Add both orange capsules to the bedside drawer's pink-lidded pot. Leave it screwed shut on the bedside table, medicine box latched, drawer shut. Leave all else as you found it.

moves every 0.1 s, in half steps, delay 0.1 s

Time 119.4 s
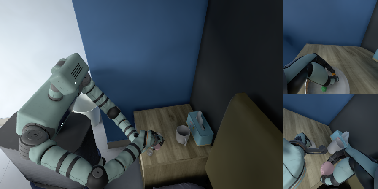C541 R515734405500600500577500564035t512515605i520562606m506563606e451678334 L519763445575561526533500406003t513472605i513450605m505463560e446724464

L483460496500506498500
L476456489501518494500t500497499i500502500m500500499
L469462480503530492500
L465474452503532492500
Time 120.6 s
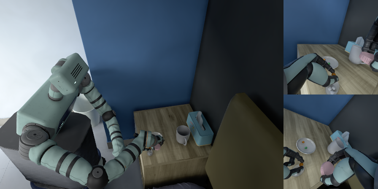C541 R515734405500600501577500564035t512515605i520562606m506563606e451678334 L504754414585553492490501401002t513472604i513450606m505463559e437729461

L496518499
L498508500
hold
L498496502500500502500t501497499
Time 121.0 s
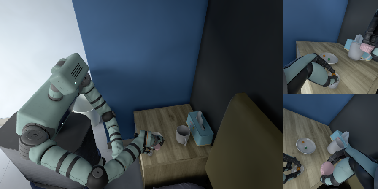C541 R515734405500600501577500564035t512515605i520562606m506563606e451678334 L504758413585552490489500401002t513472604i513450606m505463559e437729461

hold
hold
Lt501498499
Lt500499500i500501500
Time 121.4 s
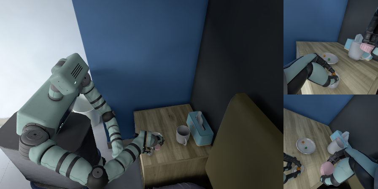C541 R515734405500600501577500564035t512515605i520562606m506563606e451678334 L504758413584553490489500401002t513471604i513450606m505463559e437729461

Lt500501500i500499500
Lt500502500
Lt500502500i500498500
Lt500503500i500497500
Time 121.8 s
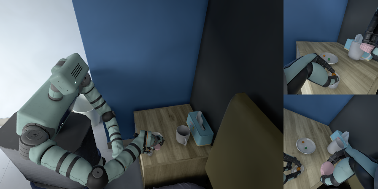C541 R515734405500600501577500564035t512515605i520562606m506563606e451678334 L504758413584553490489500401004t513473604i513449606m505463559e437729461

Lt500505500i500494500m500500501
Lm500500502
hold
hold
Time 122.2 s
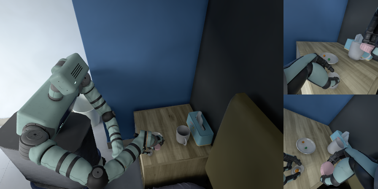C541 R515734405500600501577500564035t512515605i520562606m506563606e451678334 L504758413584553490489500401011t513477604i513444606m505463561e437729461

L498492502t500499500i500502499m500500501
L497478506500498500500t500496500i500504499
L496464517500496502500t499498500i499502500m500500501
L498472541501488506500t500498500i500502500e503504522
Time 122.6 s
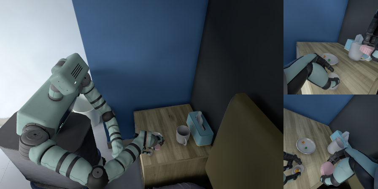C541 R515734405500600501577500564035t512515605i520562606m506563606e451678334 L504755414584553491490500401009t513476604i513446605m505463562e437729462

Ri500495499m499495499 L497488567499482510500t500501500i500499500e498508529
L495498581500478514500e486512532
L496498587500476514500e482514529
L497498581500476512500e481514523
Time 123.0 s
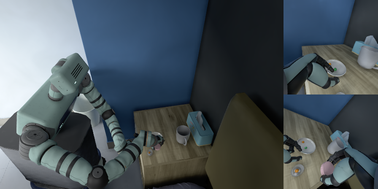C541 R516734405500600501577500564034t512515605i520562606m505563606e451678334 L503754427580560500501499400009t513476604i513446605m505463562e435731468

L496498571502480512500e484510514
L496498555501484510500
L497498539501488506500
L499498520
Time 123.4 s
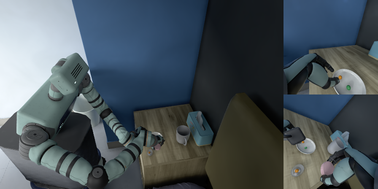C541 R515734405500600501577500564034t512515605i520562605m505563606e451678334 L502754443573567511516500401010t513476604i513445605m505463562e430734472

hold
L498496500500498500500
hold
hold
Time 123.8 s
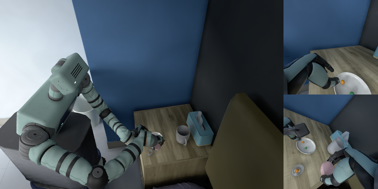C541 R515734405500600500577500564034t512515605i520562605m505563606e451678334 L502754446572568514519500402010t513476604i513445605m505463562e429735472

L510506499500508502500
L520516499499514506500e532488528
L523520503499516506500e521492519
L520518501499514506500
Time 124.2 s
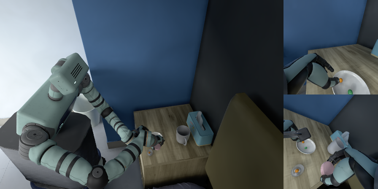C541 R515735405500600500577500564034t512515605i520562605m505563606e451678334 L506757445571570509512501401010t513476604i513445605m505463562e433733476

L516516500499510504500
L512514500
L508512501
L506508499
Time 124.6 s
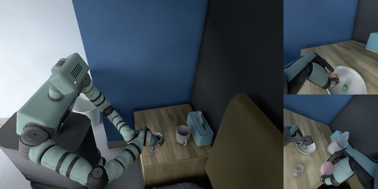C541 R515734405500600500577500564034t512515605i520562605m505563606e451678334 L509762445570572505506501400010t513476604i513445605m505463562e435732477

L502504500
hold
Lt499500500
Lt499498500i500501500
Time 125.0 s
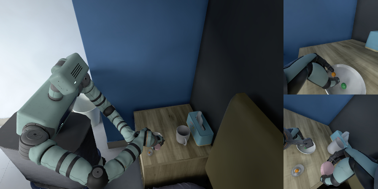C541 R515734405500600500577500564034t512515605i520562605m505563606e451678334 L510763445570572505506500400009t514476604i513445605m505463562e435732477

Lt499496500i500504500
hold
Lt499496500i500504500
Lt499496500i500504500
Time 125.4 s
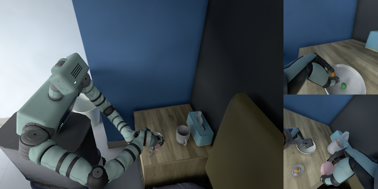C541 R515734405500600501577500564034t512515605i520562605m505563606e451678334 L510763445570572505506500400006t514474604i513448605m505463562e435732477

Lt499496500i500504500
Lt499499500i500502500
Lt499498499i500502499m500500499
Lm500500498
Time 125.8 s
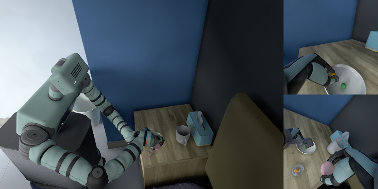C541 R515734405500600500577500564034t512515605i520562605m505563606e451678334 L510763445570572505506500400003t514472605i513450606m505463562e435732477

Lt499496499i500504499
Lm500500498
hold
hold
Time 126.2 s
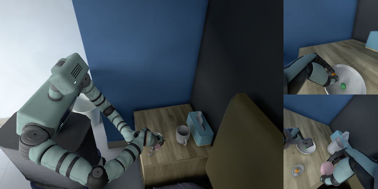C541 R515734405500600500577500564034t512515605i520562605m505563606e451678334 L510763445570572505506500400002t514472605i513451605m505463560e435732477

L490476499500498498500
L481456495499494496500
L474456473501492490500
L472464447502494484500e496498454
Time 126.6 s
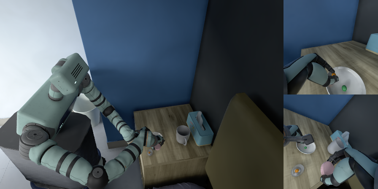C541 R516735405500600500577500564034t512515605i520562605m505563606e451678334 L508759445570571506508500400002t513472605i513451606m505463560e434733476

L479476420501506480500e510490454
L488488401501522480500e520484459
L493494404501526482500e521482463
L492496416500524486500e517484465
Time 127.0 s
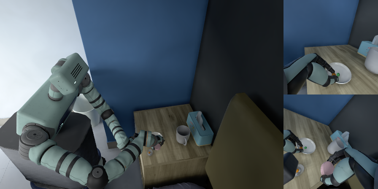C541 R515734405500600500577500564034t512515605i520562605m505563606e451678334 L505754428580560502503500400002t513472605i513451606m505463560e435731467

L494502440499518490500
L497510464499512494500
L498516484
L497518496
